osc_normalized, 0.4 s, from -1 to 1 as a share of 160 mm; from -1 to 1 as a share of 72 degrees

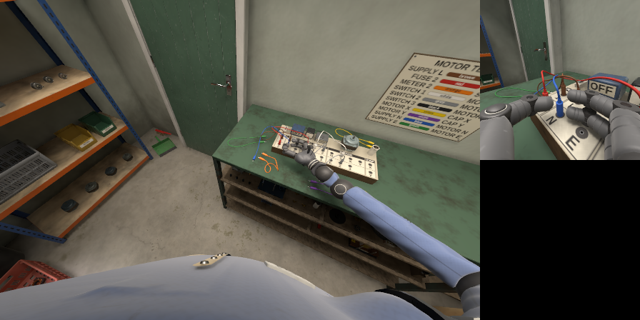R 819 -143 82, 80 59 -13, 57 -81 -12, 20, tips 0 -22 159, 15 21 160, -15 21 160. Base. Camera 129 7 750, 60 12 -79, 19 -98 -1

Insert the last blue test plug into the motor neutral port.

[-0.243, -0.129, 0.172, -0.027, 0.031, 0.013, 0.73, 0.000, 0.000, 0.000, 0.000, 0.000, 0.000, 0.000, 0.000, 0.000, 0.000, 0.000, 0.000]
